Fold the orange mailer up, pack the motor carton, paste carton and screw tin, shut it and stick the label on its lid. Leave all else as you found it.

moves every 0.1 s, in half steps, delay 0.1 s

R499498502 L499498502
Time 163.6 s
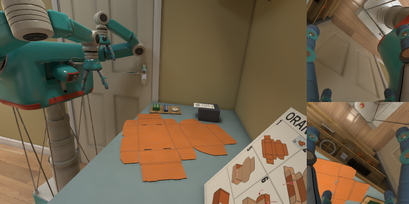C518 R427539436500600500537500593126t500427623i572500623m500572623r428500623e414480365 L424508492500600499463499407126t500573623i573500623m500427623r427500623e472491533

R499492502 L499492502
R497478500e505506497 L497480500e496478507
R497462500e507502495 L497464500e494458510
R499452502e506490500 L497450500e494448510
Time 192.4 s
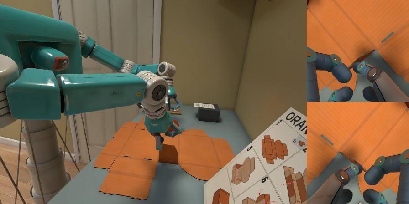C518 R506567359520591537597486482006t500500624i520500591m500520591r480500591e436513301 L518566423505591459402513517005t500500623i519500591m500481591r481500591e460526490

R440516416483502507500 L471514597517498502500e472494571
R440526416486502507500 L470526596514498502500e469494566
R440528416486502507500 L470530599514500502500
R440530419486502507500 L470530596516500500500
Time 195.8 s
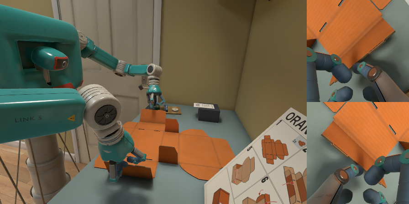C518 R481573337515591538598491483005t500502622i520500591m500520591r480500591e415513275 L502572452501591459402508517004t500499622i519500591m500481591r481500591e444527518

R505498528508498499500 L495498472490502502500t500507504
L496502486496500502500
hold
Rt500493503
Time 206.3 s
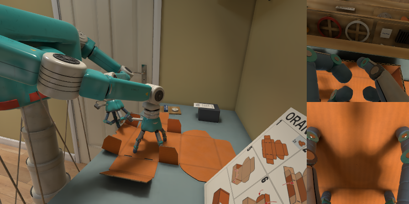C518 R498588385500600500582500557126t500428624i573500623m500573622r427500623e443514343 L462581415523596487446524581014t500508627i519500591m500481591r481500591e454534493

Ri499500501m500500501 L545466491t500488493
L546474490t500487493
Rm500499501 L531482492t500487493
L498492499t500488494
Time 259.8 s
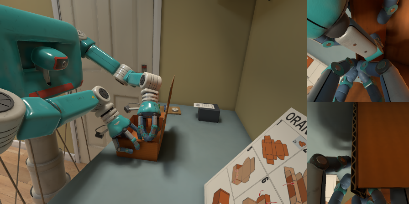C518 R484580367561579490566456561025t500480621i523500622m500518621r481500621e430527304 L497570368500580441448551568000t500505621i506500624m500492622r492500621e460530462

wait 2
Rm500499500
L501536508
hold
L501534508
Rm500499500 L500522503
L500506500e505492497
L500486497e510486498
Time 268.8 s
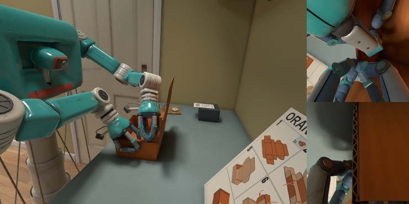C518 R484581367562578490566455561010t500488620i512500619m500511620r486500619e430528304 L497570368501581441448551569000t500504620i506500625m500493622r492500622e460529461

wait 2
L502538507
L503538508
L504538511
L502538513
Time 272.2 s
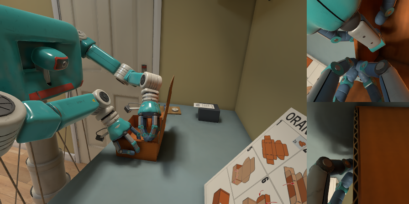C518 R484582367561579490566456561013t500486621i515500621m500513621r484500621e430528305 L497570368500581442448550569000t500505621i508500625m500493622r491500622e460529462

hold
L499512504
L499516504
L500522506
L499526507
L501530508
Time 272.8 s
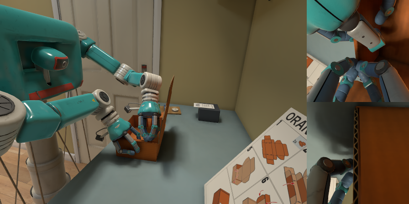C518 R484582367561579490566456561013t500486622i515500621m500513621r484500621e430528305 L497570368500581441448550569000t500505621i508500625m500493622r491500622e460529462

L499534510
L501536511
L501540511
hold
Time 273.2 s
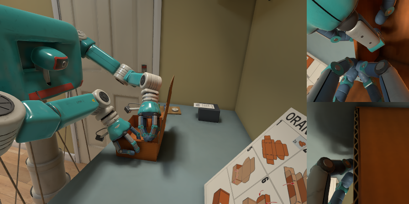C518 R484582367561579490566456561013t500487621i515500621m500513621r484500621e430528305 L497570368500580440448551568000t500505621i508500625m500493622r491500622e460530462

hold
Rt500505497i495500498m500492497r506500497 L501526508
Rt500509495i489500495m500486493r512500494 L499512504
Rt500510494i488500494m500485492r513500493 L499500502
Rr510500495 L497484503506500500500
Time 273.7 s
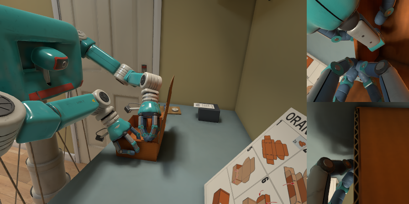C518 R484583367561579490566456561011t500487621i514500620m500512621r486500620e430528305 L497570368500581441447550569000t500505621i508500625m500493622r491500622e460529462

Ri491500495m500486492 L493462520507500495500
L492446540509498489500t500496498i486500493m500507496r506500497
L495462564513496488500t500495497i485500492m500509495r507500496
L501484581520496489500t500494497i483500491m500510494r508500495
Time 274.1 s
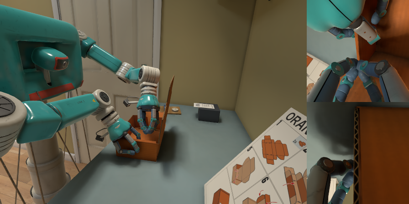C518 R484583367561579490566456561011t500488620i513500620m500512620r486500620e430528305 L497563373504584445449548571000t500506622i507500625m500493622r492500622e462527466

L505494592523496488500t500493496i482500489m500511493r510500494
L508496594523496488500t500492496i481500488m500512493r511500494e505478565
L511500597523496491500t500492495i480500487m500513492r512500493
Rt500510494m500485491 L514500597523494491500t500498499i489500494m500505498r503500499
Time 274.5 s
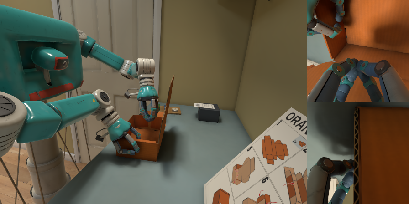C518 R484583367561579490566456561011t500488620i513500620m500512620r486500620e430528305 L498561392513590460450541576000t500505622i506500625m500494622r492500621e464524480

L517504597522494493500t500500499i492500496m500502499r500500499
L519508591524494494500r500500499
L518512580522496496500t500499499i492500495r501500499
L516514561517496496500r502500499
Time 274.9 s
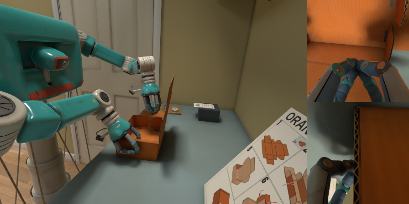C518 R484583367561579490566456561011t500488620i513500620m500512620r486500620e430528305 L502562414521595476449531580000t500506622i507500625m500493622r491500622e463519492

Ri492500496r508500496 L510522535510498498500
L504530514
L500528503i492500496r503500499
L497520500
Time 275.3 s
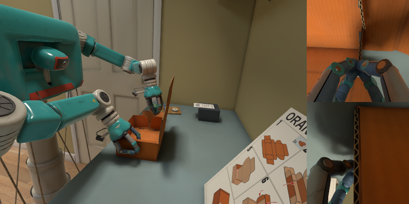C518 R484583367561579490566456561011t500488620i513500620m500512620r486500620e429528305 L505567423523596485448525582000t500506622i507500625m500493622r490500622e462519496

L494514500
L492512501
Rm501484490 L490514502t500497499i488500494m500506497r505500498
L487516502t500497499i488500493m500507496r506500497
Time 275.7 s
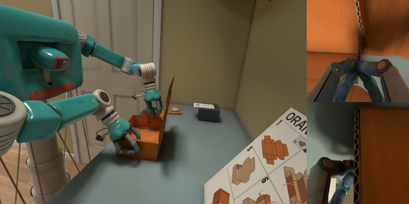C518 R484583367561579490566456561011t500488620i513500620m500512620r486500620e430528305 L504571423523596485448525582000t500506621i507500625m500493622r491500622e461521496

L490514502500498500500
L493514502i488500493
Rt500511494r507501497 Lt500496499i487500493
hold
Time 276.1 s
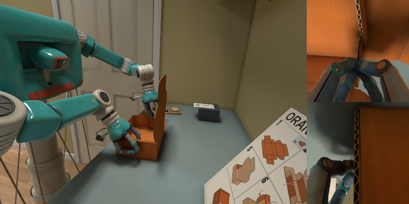C518 R484583367561579490566456561011t500488620i513500620m500512620r486500620e430528305 L502572423523596484448526581000t500505621i507500625m500493622r491500622e460522497

L499510504
Ri493501497
hold
L500508503
L500500503
Rt500511493i493501496m501483489r507501497 L500490503
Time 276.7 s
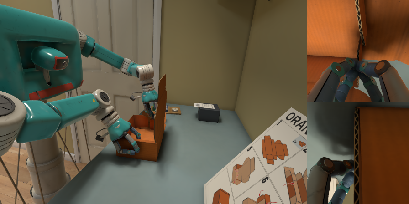C518 R484583367561579490566456561010t500488620i513500620m500512620r486500620e430528305 L502572423523596484448526581000t500505621i507500625m500493622r492500621e460522497

L489472504500500503500
L472460508500500506500t500495498i486500492m500508496r506500497
L446468514504500511500t500494497i484500491m500509495r508500496
L429484515504500517500t500494496i483500490m500511494r509500495
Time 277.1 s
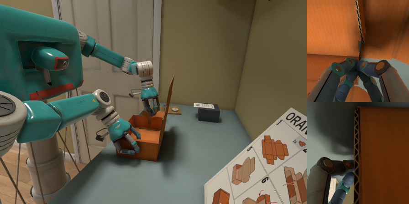C518 R484583367561579490566456561010t500488620i513500620m500512620r486500620e430528305 L500568424521597485447524581000t500505622i507500625m500493622r491500622e460520499

L440504514504500514500t500499501i496500498m500501501r500500501
Ri493501497m501483489r506501497 L462516510501500508500t500498501m500502501r502500501
L482518503m500503501r502500501
L494516500t500497500m500505500r504500500
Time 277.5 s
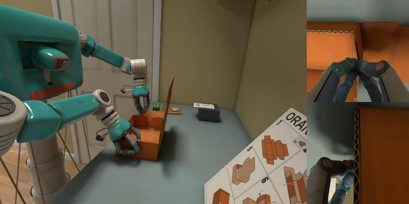C518 R484583367561579490566456561010t500488620i513500620m500512620r486500620e430528305 L488568427512598487445518582000t500506623i508500625m500493623r490500623e458522502

L504514498r506500499
L504510498r507500499
R500498500i494501497m501483489r506501498 L500498500t500487492i479500487m500520487r518500489
Lt500483489i471500483m500526482r524500483
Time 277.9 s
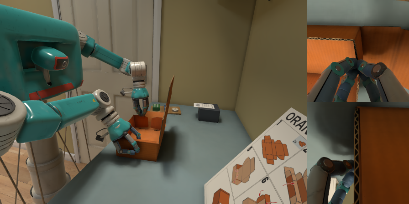C518 R484583367561579490566456561010t500488620i513500620m500512620r486500620e430528305 L487570427512598486445518582000t500505624i508500625m500493625r491500625e457523502

Lt500485491i477500486m500521486r519500487
Li474500486m500522486r519500487
Lt500484490i473500484m500523484r520500486
Lt500483489i472500483m500524483r522500485
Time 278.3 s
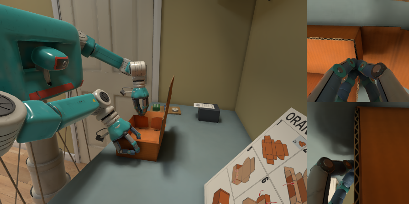C518 R484583367561579490566456561010t500488620i513500620m500512620r486500621e430528305 L487570427512598486445518582000t500505624i506500626m500495624r493500624e457523502

Rt500512493i494501497m501483488r506501497 L503508500t500482488i470500480m500525481r523500483
Ri494501497m501482488r506501497 L511520499t500481487i469500478m500526480r524500482
Ri494501498m501482488r506501498 L513524498i468500477m500527479r525500481
Ri494501498m501482489r505501498 L508524499t500480486i467500476m500528478r526500480
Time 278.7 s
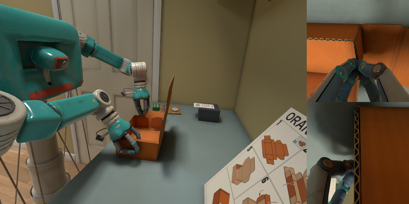C518 R484583367561579490566456561010t500488620i513500620m500512620r487500621e430528305 L489571426512598486445518582000t500505624i506500627m500495624r493500623e457523502

Ri494501498m501482489r505501498 L509524502503500500500t500479485i466500474m500529477r527500479
Ri494501497m501483488r505501497 Li465500473m500530476r528500478
Ri494501497m501483488r505501498 L505514504t500477484i464500472m500531475r529500477
Ri495501497m501483488r505501498 L502502504t500477483i463500470m500531473r530500475
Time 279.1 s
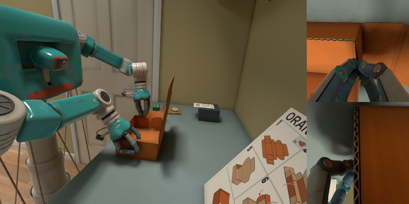C518 R484583367560580490567457560010t500488620i513500621m500512620r486500620e430528305 L489571426512598487446518582000t500505624i506500626m500495624r493500623e458523501

Ri495501497m501483488r505501498 L504478498t500476482i462500469m500532472r530500474
Ri495501497m501482488r505501498 L510452488t500475481i461500467m500533470r531500473
Ri495501497m501482488r505501498 L516448463493502499500i464500465m500534469r532500472
Ri495501498m501482489r505501498 L519466435482504500500t500475480i463500463m500535468r533500471
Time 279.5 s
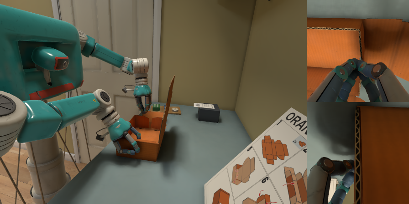C518 R484583367560579490567457561010t500488620i513500620m500512620r486500621e430528305 L491565424512598486446518582000t500504623i506500626m500495624r494500623e460521500

Ri495501498m501482489r505501498 L524482417476504500500t500474479i463500461m500535466r533500469
Ri495501498m501482488r505501498 L528486410476502500500t500473478i462500461m500536465r534500468
Ri494501498m501482488r505501498 L523488406475502502500t500473478i461500461m500537464r535500467
Ri494501498m501482488r505501498 L517490404476504503500t500472477i461500460m500537463r535500466
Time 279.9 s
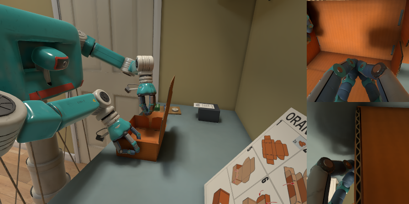C518 R484583367561579490566456561010t500488620i513500621m500512620r486500621e430528305 L496561405510595470447531579000t500504623i506500625m500496624r494500623e463522489

Ri494501498m501482488r505501498 L509494404479504503500t500475480i464500465m500534468r532500471
Ri495501497m501482488r505501498 L502498403479504503500t500481486i471500476m500527478r525500480
Ri495502497m501482488r505501498 L499500406478502504500t500487491i479500485m500519486r516500488
Ri495502497m501482488r505501498 L498502411478502504500t500494496i489500493m500509494r507500495
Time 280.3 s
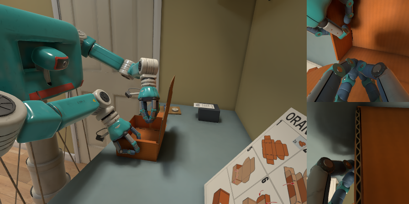C518 R484583367561579490566456561010t500488620i513500621m500512620r486500621e430528305 L497561383506589454449542575000t500504623i506500625m500495624r493500623e464524474

Ri495502498m501482488r505501498 L497510424480504504500t500497497i493500495m500505496r503500497
Ri495502498m501482488r505501498 L496522441485502503500
Ri495502498m501482488r505501498 L496522465492500501500
Ri495502498m501482488r505501498 L498510487i492500496r505500498
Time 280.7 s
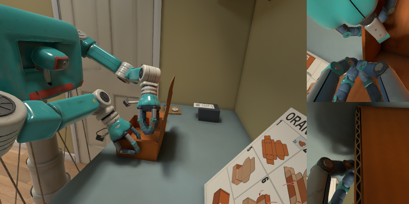C518 R484583367561579490566456561010t500488620i513500621m500512620r486500621e430528305 L497564368502582443448550570000t500505623i508500625m500494623r491500623e462527462

Ri495502498m501482488r505501498
Ri495502498m501482488r505501498 Lt500496498
Ri495502498m501482488r505501498 Li492500496
Ri495502498m501482488r505501498 L500502503504500498500
Ri495502498m501482488r505501498 L505506507510502498500
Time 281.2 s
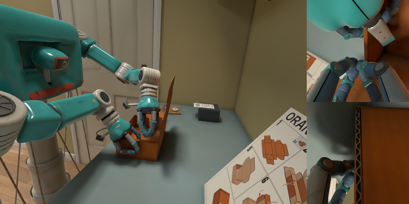C518 R484583367561579490566456561010t500488620i513500621m500512620r486500621e430528305 L497565367502582443449550570000t500505623i508500625m500494623r491500623e461528461

Ri495502498m501482488r505501498 L506510505508502499500
Ri495502498m501482488r505501498 L502512504i493500496
Ri495502498m501482488r505501498 L499512504
Ri495502498m501482488r505501498 L500512503
